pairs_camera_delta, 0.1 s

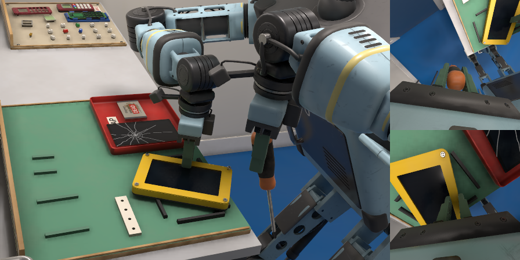R -16 63 1165, -11 85 52, 12 -51 85, 18. L 103 44 842, -11 84 52, 32 -47 82, 29. Base. Camera 708, 13 -85 -52

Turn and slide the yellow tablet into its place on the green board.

R: position x=+6 y=+0 z=-1 rotation rx=-0.9 ry=+5.9 rz=+3.6 grip=-18 | L: position x=+0 y=+0 z=+0 grip=-29 | base forward=+0 left=+0 turn_left=+0.0
